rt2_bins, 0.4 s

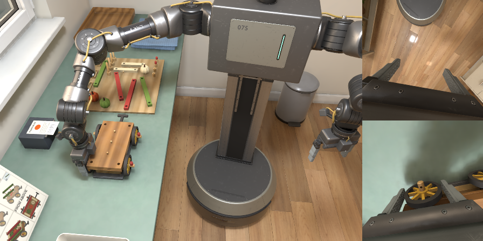R 520 -557 806, -1 1 -100, -99 -17 0, 90. L 364 298 940, 0 0 -100, -41 91 0, 110. Base. Camera 1095 -26 1761, -67 -18 -72, -25 97 0

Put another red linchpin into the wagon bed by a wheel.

0 128 128 136 128 128 128 33 128 128 128 128 128 128 0 128 128 128
